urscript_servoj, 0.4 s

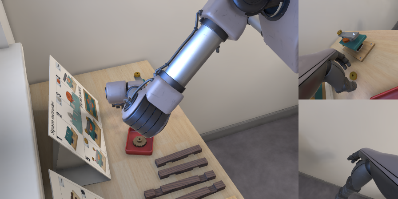R joints 30 -15 62 161 56 -171, 636 -9 973, 0 0 -100, 100 0 0, 96, tips 15 -12 123, 26 105 124, 5 106 125, -16 106 122, -40 102 103. L joints -31 44 99 45 -29 -6, 321 476 889, 1 0 -100, -98 18 -1, 48, tips 15 -15 125, 23 -79 125, 5 -78 125, -11 -40 66, -27 -38 60. Torso joints 719. Base. Camera -570 559 1720, 75 -15 -65, -20 -98 0
servoj([0.5242, -0.2683, 1.0740, 2.8178, 0.9730, -2.9880]) # right
rq_move(0) # right
set_thumb([0.015, -0.012, 0.123]) # right
set_index([0.026, 0.105, 0.124]) # right
set_middle([0.005, 0.106, 0.125]) # right
set_ring([-0.016, 0.106, 0.122]) # right
set_little([-0.040, 0.102, 0.103]) # right
servoj([-0.5348, 0.7646, 1.7319, 0.7817, -0.5051, -0.1081]) # left
rq_move(126) # left
set_thumb([0.015, -0.015, 0.125]) # left
set_index([0.023, -0.079, 0.125]) # left
set_middle([0.005, -0.078, 0.125]) # left
set_ring([-0.011, -0.040, 0.066]) # left
set_little([-0.027, -0.038, 0.060]) # left
set_torso([0.719])
set_base([0.000, 0.000, 0.0000])

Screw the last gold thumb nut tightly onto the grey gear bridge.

servoj([0.5238, -0.2679, 1.0751, 2.8179, 0.9738, -2.9887]) # right
servoj([-0.5135, 0.7359, 1.7044, 0.7943, -0.5057, -0.1543]) # left
rq_move(139) # left
set_thumb([0.015, -0.019, 0.125]) # left
set_index([0.023, -0.075, 0.125]) # left
set_middle([0.005, -0.075, 0.125]) # left
set_ring([-0.011, -0.040, 0.065]) # left
set_little([-0.027, -0.038, 0.059]) # left
set_base([0.000, 0.000, -0.0003])
